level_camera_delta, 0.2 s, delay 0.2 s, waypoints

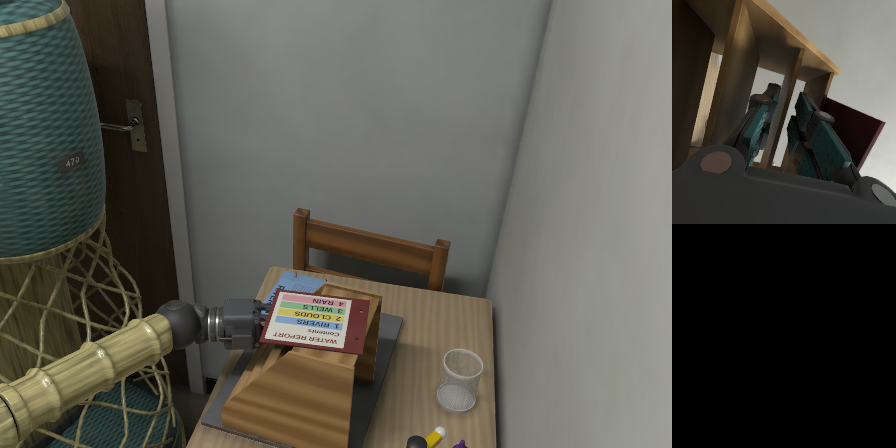R -20 780 861, 100 0 6, 0 -100 1, 21. Camera 974, 3 55 84, 100 -5 0

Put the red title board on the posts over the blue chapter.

R489500498500501500500
